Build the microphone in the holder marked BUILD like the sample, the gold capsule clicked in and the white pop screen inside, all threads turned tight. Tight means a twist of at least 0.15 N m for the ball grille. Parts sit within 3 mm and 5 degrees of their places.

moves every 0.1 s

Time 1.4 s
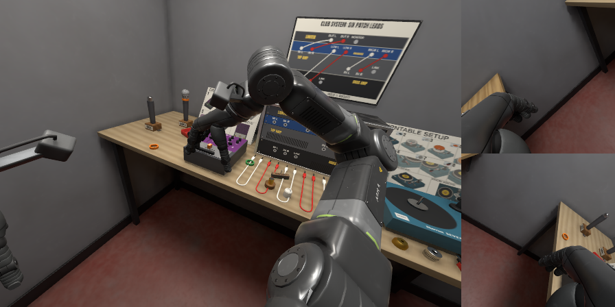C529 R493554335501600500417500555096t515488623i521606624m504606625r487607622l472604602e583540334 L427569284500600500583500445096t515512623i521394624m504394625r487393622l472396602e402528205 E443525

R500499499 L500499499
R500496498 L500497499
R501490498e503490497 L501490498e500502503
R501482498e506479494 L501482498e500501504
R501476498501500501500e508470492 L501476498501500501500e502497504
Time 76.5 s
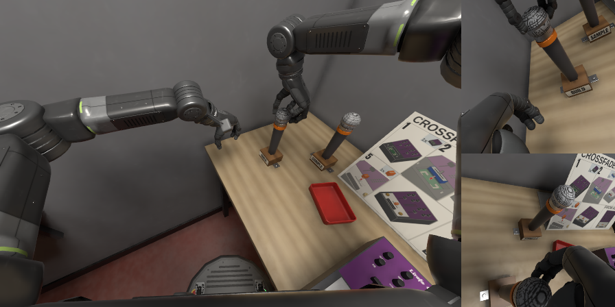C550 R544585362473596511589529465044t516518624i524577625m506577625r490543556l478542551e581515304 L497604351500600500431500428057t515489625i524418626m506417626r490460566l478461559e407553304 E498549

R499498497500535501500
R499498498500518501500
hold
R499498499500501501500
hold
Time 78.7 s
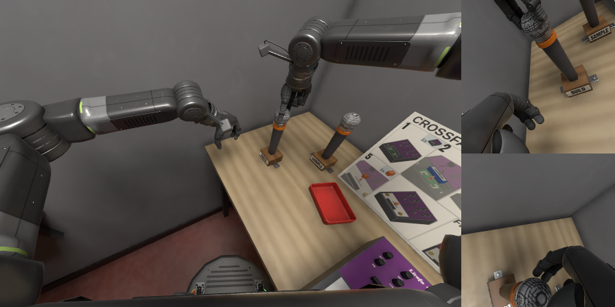C550 R543585363490595472532530590059t515510625i523584625m506584625r490540564l479539558e597520299 L497604351500600500431500428057t515489625i524418626m506417626r490460566l478461559e407553305 E498549

R496499499500441500500r500500502l500500501
R496499498500440500500e511519501
R497499498501441500500e507518503
R497499497501441500500
R498499496500441500500
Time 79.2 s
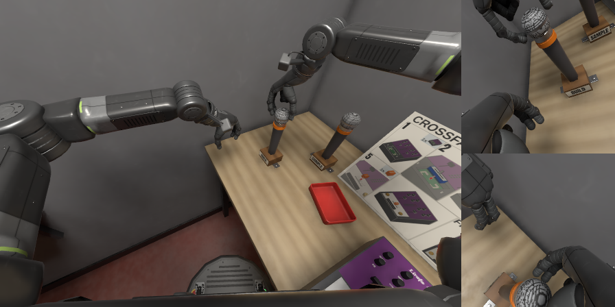C550 R543585363517595475447530579059t515510625i523584625m506584625r490540566l479539559e601529300 L497604351500600500431500428057t515489625i524418626m506417626r490460566l478461559e407553305 E498549

R498500496500441500500e492516511
R497499496500440500500e487513512
R498499495500440500500e484512513
R499499495500440500500e481511514
R500499495500440500500e479509514
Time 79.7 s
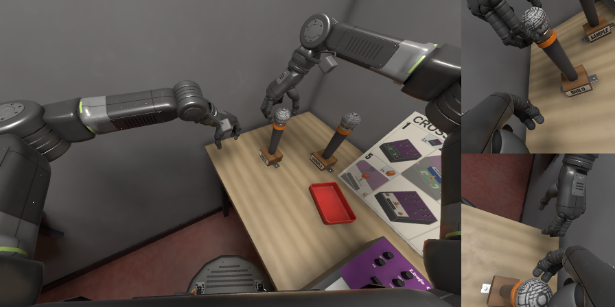C550 R543585362530595504406530485059t515510625i523584625m506584625r490540566l479539559e596536305 L497604351500600500431500428057t515489625i524418626m506417626r490460566l478461559e407553304 E498549

R501499496500441500500e478504512
R502499496500440499500
R502498497501441499500
R502499497501440500500e483502508
R503499498500441500500
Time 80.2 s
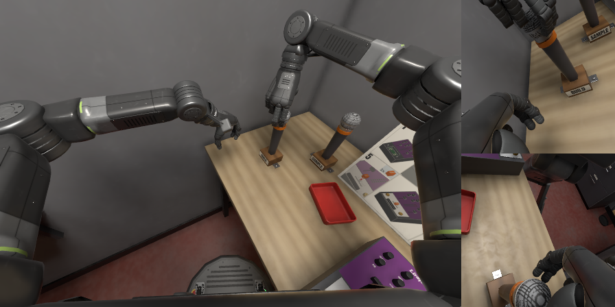C550 R543585362511595528465530411059t515510625i523584625m506584625r490540566l479539559e587538310 L497604351500600500431500428057t515489625i524418626m506417626r490460566l478461559e407553304 E498549

R504499498500441499500e488491503
R503499499500444499500e492485499
R502498499500456499500
R501499499500471499500
R500500499500485500500
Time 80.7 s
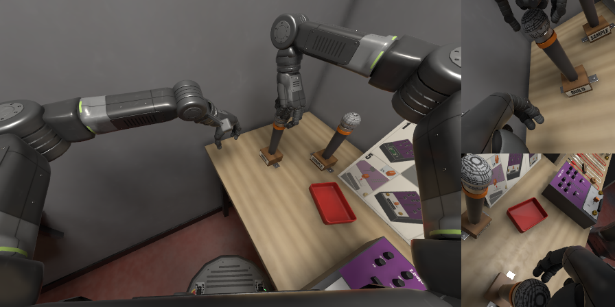C550 R544584362487595527543530415059t515510625i523584625m506584625r490540566l479539559e584533311 L497604351500600500431500428057t515489625i524418626m506417626r490460566l478461559e407553305 E498549

hold
hold
hold
R500499499500502500500t500505500i500495500m500495500
R500499499500503499500
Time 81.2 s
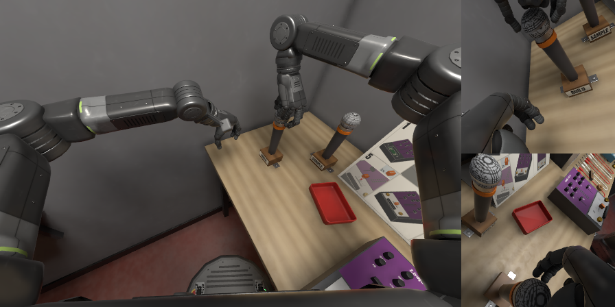C550 R544585362486595526545530416054t515512625i523581625m506581625r490540566l479539559e584534310 L497604351500600500431500428057t515489625i524418626m506417626r490460566l478461559e407553304 E498549

R500499499500505499500i500495500m500495500
R499499499500508500500t500504500i500495500m500495500
R499499498500517501500t500499500i500495500m500495500
R498499498500528500500t500500499i500499500m501500500
R498499498500541500500t501512499i500496500m500497499r500500499l500500499e500501501
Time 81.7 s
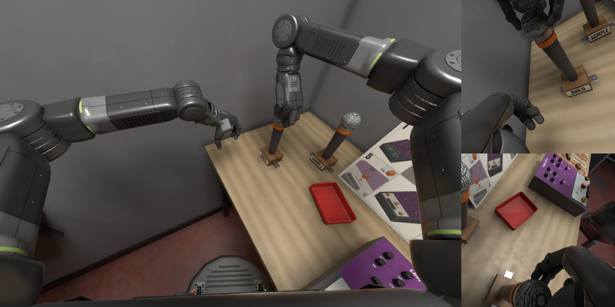C550 R544585362495596529518529406049t515513624i524576626m506577625r490540566l479539559e584535311 L497604351500600500431500428057t515489625i524418626m506417626r490460566l478461559e407553304 E498549

R496499499500552500500t502523496i499492498m500492497r500500497l500500497
R497498499500558500500t503529494i499488497m499487496l501500497e509500496
R497499500500559501500t502526494i498487497r500500497
R497498501501559501500t502527494i498485498m500485497r500500497l501501498e518498491
R497498501501559500500l500500498
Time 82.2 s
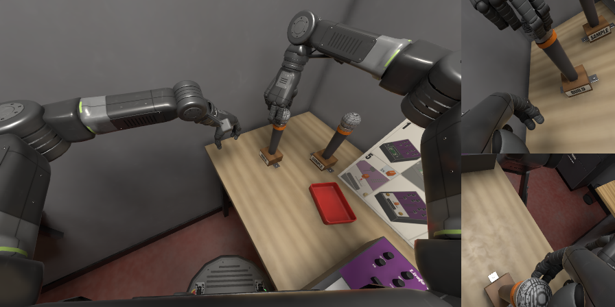C550 R543585362522596520431529434045t515517624i524576625m506576625r490540561l479540555e588535309 L497604351500600500431500428057t515489625i524418626m506417626r490460566l478461559e407553304 E498549

R499498501501560500500t503527494m500485496r500500497l500500498e520494490
R499499502501560500500l500500498
R500499503501560500500r500501497l500501498e519488486
R501498503500560500500
R502498502500559500500
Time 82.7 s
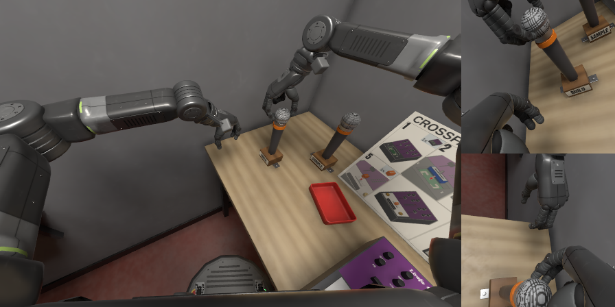C550 R543585363528596491408529526045t515516624i524576626m506576625r490541558l479541553e598531303 L497604351500600500431500428057t515489625i524418626m506417626r490460566l478461559e407553304 E498549

R502498502501559499500r499501498l500501498e510483487
R502498501501559499500e504477488
R502498500500560499500
R502498500500559500500r500502499e492475493
R502498500500559500500
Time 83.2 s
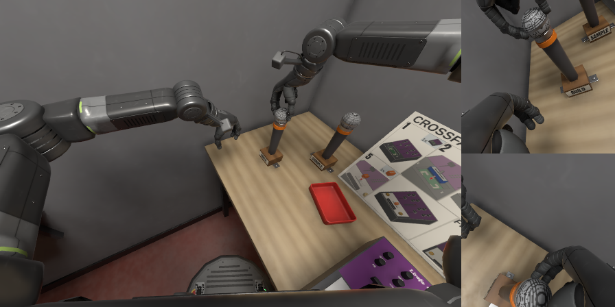C550 R543585363507596472475529592045t515516624i524576626m506576625r490543556l478542551e600520297 L497604351500600500431500428057t515489625i524418626m506417626r490460566l478461559e407553304 E498549

R503498499499560499500e486485501
R503498498499560499500
R502498498499560500500e484497509
R502498497499559500500
R502498496499560500500
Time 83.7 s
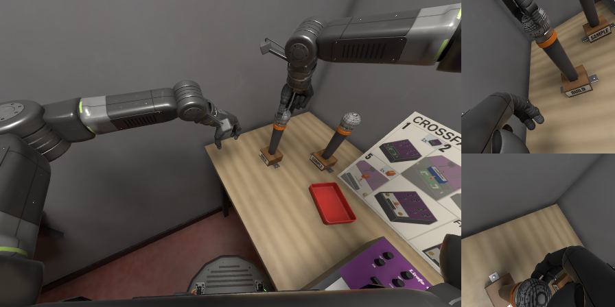C550 R544585363479596479567529568045t515516624i524576626m506576625r490543555l478542551e593516299 L497604351500600500431500428057t515489625i524418626m506417626r490460566l478461559e407553304 E498549

R501498495499560500500
R500498495500559500500e480504512
R499498495500559501500e480505512
R499498496500559501500
R499498496499556501500
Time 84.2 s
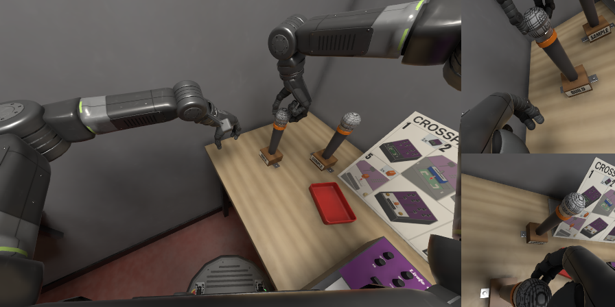C550 R544585362472596508593529478045t515516624i524576626m506576625r490543555l478542551e583516304 L497604351500600500431500428057t515489625i524418626m506417626r490460566l478461559e407553304 E498549

R498498496499544501500
R498498497500530501500
R499498498500515501500
hold
hold
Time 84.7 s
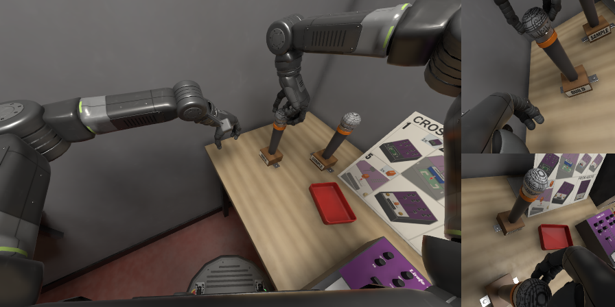C550 R544585362476596517578529445045t515516624i524576626m506576625r490543555l478542551e579518306 L497604351500600500431500428057t515489625i524418626m506417626r490460566l478461559e407553304 E498549

hold
R500498499501500500500
Rt501514498i499493499m500493498
R499499499501498501500t499500500i500499500m500499500
R499499499501496501500t500499500i500501500m500501500
R500499499501494501500t500499500i500502500m500502500
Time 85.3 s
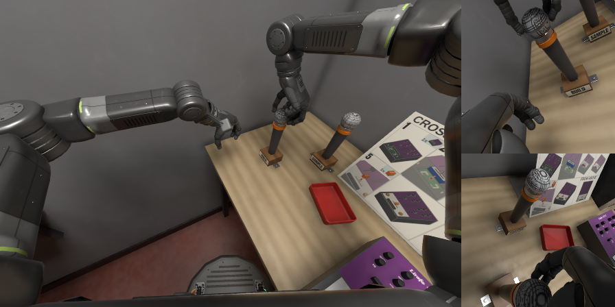C550 R544585362476596517580530447048t515514625i524577626m505577625r490543555l478542551e580518306 L497604351500600500431500428057t515489625i524418626m506417626r490460566l478461559e407553304 E498549

R500499500500487501500t500499500i500502500m500502500e501497498
R501499500500478500500t500498500i500503500m500503500
R501499501500465500500t500495500i500506500m500506500r500498504l500499503
R501499501500453500500t500496500i500505500m501504500
R501499502500445500500t500498500r500498507l501498506e518499492
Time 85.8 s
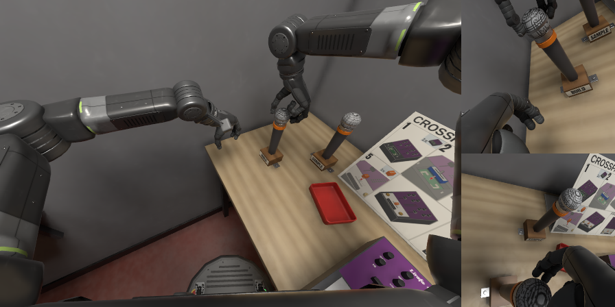C550 R544585362470595503595530490059t515510625i524583626m506583625r490542559l478541553e584517304 L497604351500600500431500428057t515489625i524418626m506417626r490460566l478461559e407553304 E498549

R500498502501442500500r500500504l500499503
R499498502500441500500t500501500r500500504l500500503
R497499502500441500500l500500502e522507492
R497499501500441500500r500500502
R496499501501441500500r500500502l501500502
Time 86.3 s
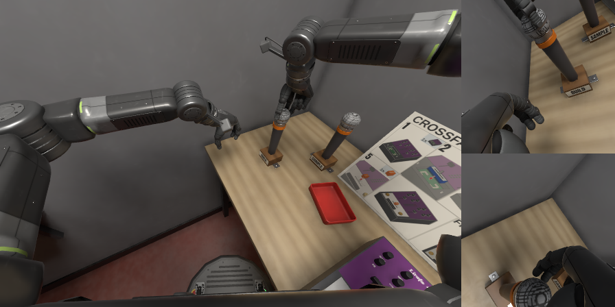C550 R544585363481595475557531576059t515510625i524584626m506583625r490541564l478539558e594519300 L497604351500600500431500428057t515489625i524418626m506417626r490460566l478461559e407553305 E498549

R497499500501441500500e518513495
R496499499501441500500r500499501l501500501
R496498498501440500500
R497499498500441500500e508519503
R497499498500441500500
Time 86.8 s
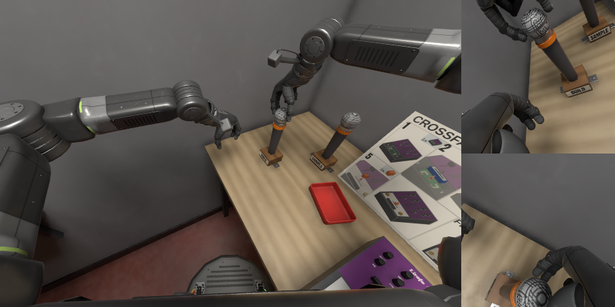C550 R543585363508595471473530591059t515510625i524584626m506583625r490540566l479539559e602527299 L497604351500600500431500428057t515489625i524418626m506417626r490460566l478461559e407553305 E498549

R497499497500442500500
R497500496501441500500e494517510
R498499495501440500500i500499500e489513512
R498499495500440500500e485512513
R499499495500440500500e482511514
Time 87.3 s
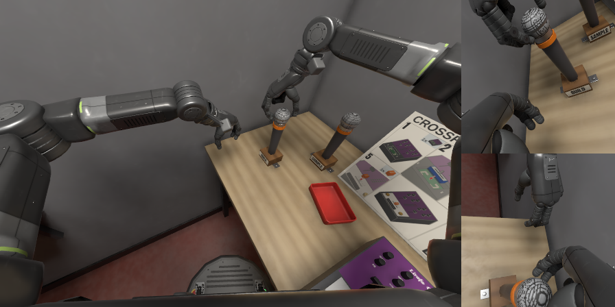C550 R543585362530595495406530515058t515510625i524583626m506583625r490540566l479539559e598535304 L497604351500600500431500428057t515489625i524418626m506417626r490460566l478461559e407553304 E498549

R499499495500440500500e479508514
R500499496500441500500e479507512
R501499496500441499500e478506512
R502499496501441499500e479501511
R502499497500441500500e481500508
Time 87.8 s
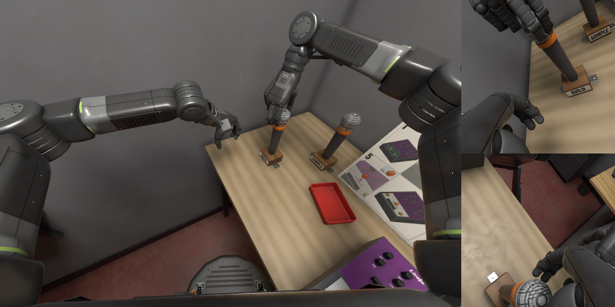C550 R543585362522595521432530433058t515510625i524583626m506583625r490540566l479539559e589538309 L497604351500600500431500428057t515489625i524418626m506417626r490460566l478461559e407553304 E498549

R503499498500441500500
R503499498500441499500e486492504
R504499499500440499500e490488501
R503498499500448499500e494491500
R501499499500463500500
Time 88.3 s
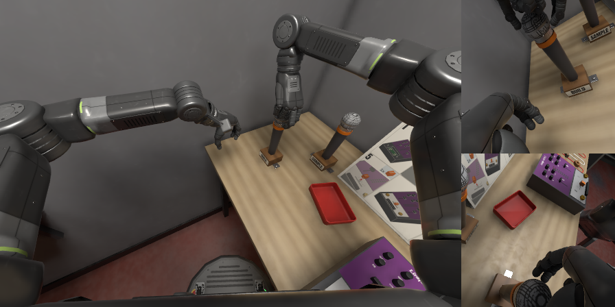C550 R544585362493595529523530407058t515510625i524583626m506583625r490540566l479539559e584535311 L497604351500600500431500428057t515489625i524418626m506417626r490460566l478461559e407553304 E498549

R501499499500478500500
hold
hold
hold
R499500499500501500500t500502500i500498500m500497500
R499500499500503500500t500505500i500496500m500495500
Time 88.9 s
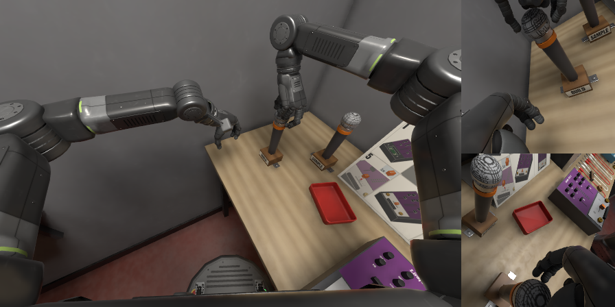C550 R544585362486595526546530417057t515510625i524583626m506583625r490540566l479539559e584535311 L497604351500600500431500428057t515489625i524418626m506417626r490460566l478461559e407553304 E498549

R499500499500505500500i500496500m500495500
R499499499500509500500t500504500i500495500m500495500
R498499498500517500500t500504500i500494500m500495500e498498500
R498499498500528500500t500499500i500494500m500498500
R497498498500542500500t501509499i499496499m500496499r500500499l500500499
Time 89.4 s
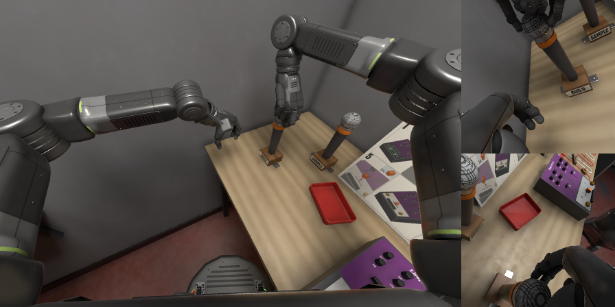C550 R543585362493596529525530408048t514513625i524576626m506576626r490540566l479539559e584534311 L497604351500600500431500428057t515489625i524418626m506417626r490460566l478461559e407553304 E498549

R497499499500553500500t502521496i499492498m500492497r500500497l500500497
R497499500500559500500t503530493i498488497m499488496e509501496
R497499500501561500500t503527494i498487498r500500497l501500497
R497498501501561500500t503528493i498485497m500486496r500500497
R498498501501561501500i499484497r500500497l500500498e520497491
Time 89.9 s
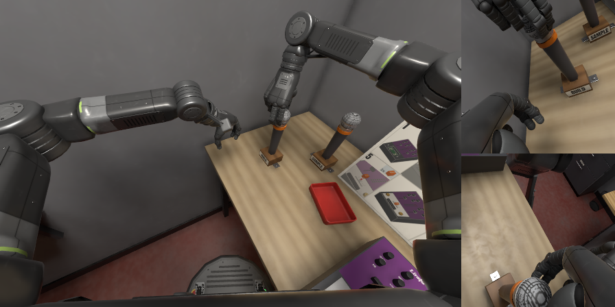C550 R543585362521595521436530429045t515517624i523577625m506576625r490540562l479540556e588536309 L497604351500600500431500428057t515489625i524418626m506417626r490460566l478461559e407553304 E498549

R499498502501561501500t503527494r500500497l500500498
R500498502501561500500e522491486
R500498502501561500500m499485496r500501497l500501498
R500498502501561499500e516485486
R501498502501560499500
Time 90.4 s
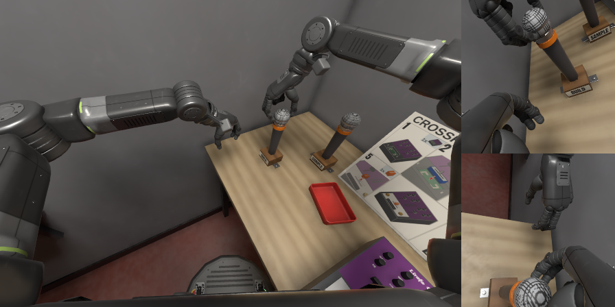C550 R543585362529596492407530522045t515517624i524576625m506576625r490541558l479540553e598532303 L497604351500600500431500428057t515489625i524418626m506417626r490460566l478461559e407553304 E498549

R502498502501560499500r499501499l500501499e507478487
R502498501500561500500
R502498500500561500500
R503498500500561499500r500501499l500501499e491476495
R503498500500559499500
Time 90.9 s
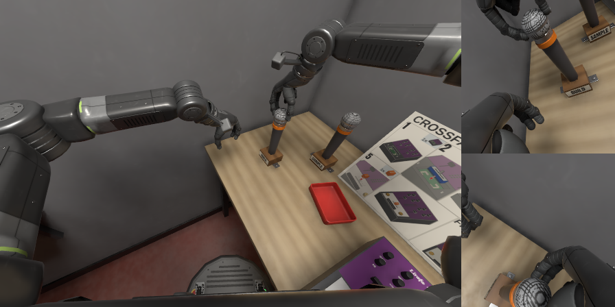C550 R543585363507596471474530592045t515517624i524576625m506576625r490542557l478542551e600521297 L497604351500600500431500428057t515489625i524418626m506417626r490460566l478461559e406553304 E498549

R502498499500551499500
R501498498499543500500e488493504
R501498498499537500500
R501498498499536500500
R501498497499535500500
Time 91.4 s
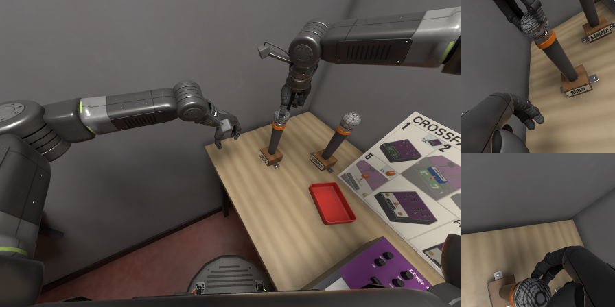C550 R544586363486596474544529585045t515517624i524576625m506576625r490542556l478542551e594516298 L497604351500600500431500428057t515489625i524418626m506417626r490460566l478461559e407553304 E498549

R501498497499535500500e488500507
R501498497499535500500
R500498497499536500500
R500498497500535501500
R500498497500535501500
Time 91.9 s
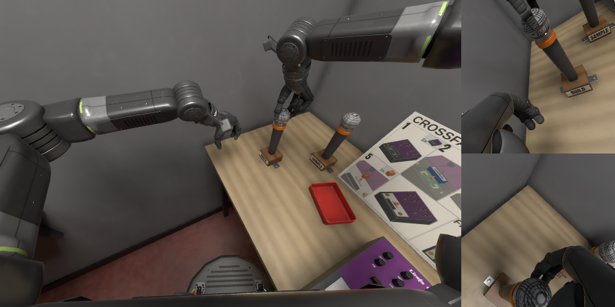C550 R544586363474596487585529544045t513517624i524576625m506576625r490542556l478542551e588515301 L497604351500600500431500428057t515489625i524418626m506417626r490460566l478461559e407553304 E498549

R500498497499535501500
R499498497499534501500t507528493r500501500
R499498497499527501500
R499498497500518501500t510528494
R499499499500497500500
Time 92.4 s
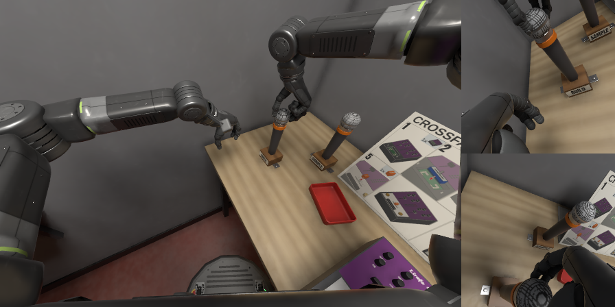C550 R544586362471596501596529499044t510517624i525575625m507577625r490543556l478542551e583515303 L497604351500600500431500428057t515489625i524418626m506417626r490460566l478461559e407553304 E498549

Rt512528493i497486497
hold
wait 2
Rt507521496i498488498m500489497
Rt502507499i499496499m500496499
Rt500499500i500501500m500501500
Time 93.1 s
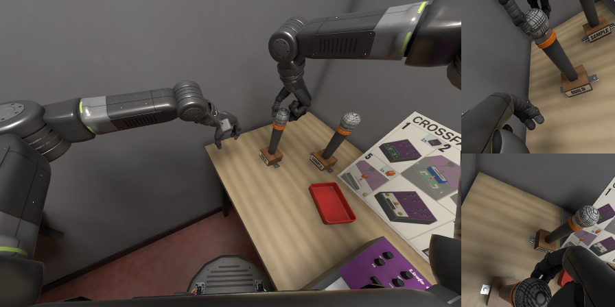C550 R544586363471596499596529506045t513516624i525576625m506576625r490543556l478542551e584516303 L497604351500600500431500428057t515489625i524418626m506417626r490460566l478461559e407553305 E498549

R500500499t500499500i500501500m500501500
Rt501499500i500502500m500502500
Rt501498500i500502500m500502500
Rt501495500i500506500m500505500r500499501l500499501
R500497498t502490500i499510500m500510500r500500503l501498504
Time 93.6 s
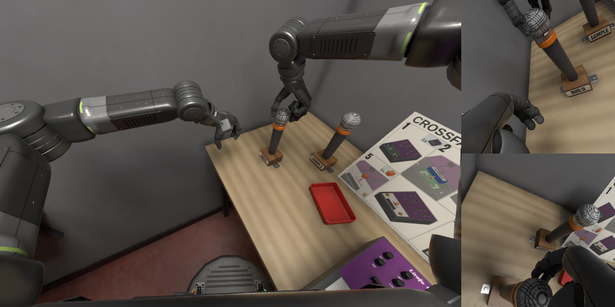C550 R544586363471596499595529506053t513512624i525580625m506580625r490543556l478542551e584516303 L497604351500600500431500428057t515489625i524418626m506417626r490460566l478461559e407553305 E498549

R500491498t502489500i499512500m500512500r500499504l500499503
R500484498i499508500m500508500r500498507l501498505
R500476498l500500503
R500469496t500499500r500499505l500500503e498487493
R500465488r500500502l500500502e501483489
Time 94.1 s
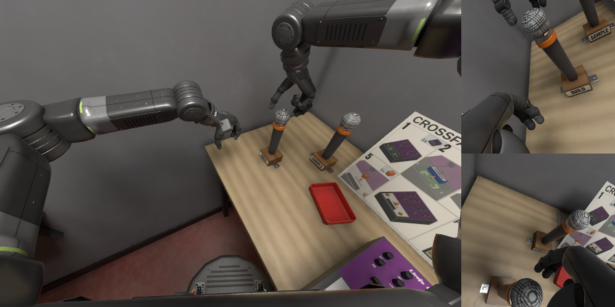C550 R544579362471596499595529506075t515501624i524592625m506591625r490540564l478540557e584512301 L497604351500600500431500428057t515489625i524418626m506417626r490460566l478461559e407553304 E498549

R501465480e506482485
R502471476r500500501
R502478476l501500501
R502488480
R501493485l500499501
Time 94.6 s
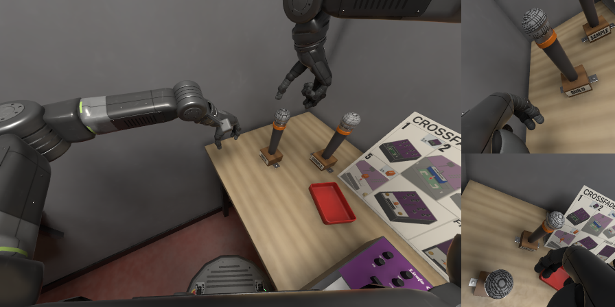C550 R545565352471596499595529506075t515501624i524592625m506591625r490540566l479540559e589506294 L497604351500600500431500428057t515489625i524418626m506417626r490460566l478461559e407553305 E498549

R501497491
R500498496
hold
hold
hold
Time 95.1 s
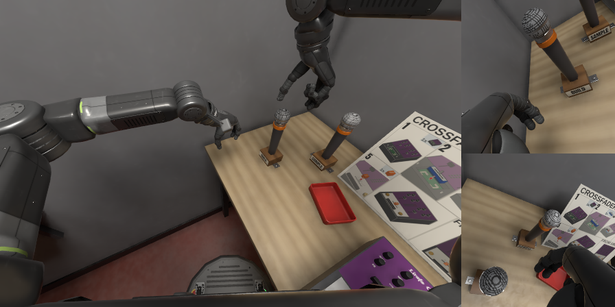C550 R545564350471596499595529506075t515501624i524592625m506591625r490540566l478539560e590505293 L497604351500600500431500428057t515489625i524418626m506417626r490460566l478461559e407553305 E498549

hold
hold
hold
hold
hold
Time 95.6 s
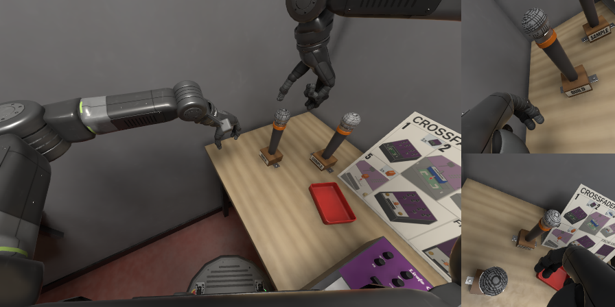C550 R545564350471596499595529506075t515501624i524592625m506591625r490540566l478539560e590505293 L497604351500600500431500428057t515489625i524418626m506417626r490460566l478461559e407553305 E498549

done
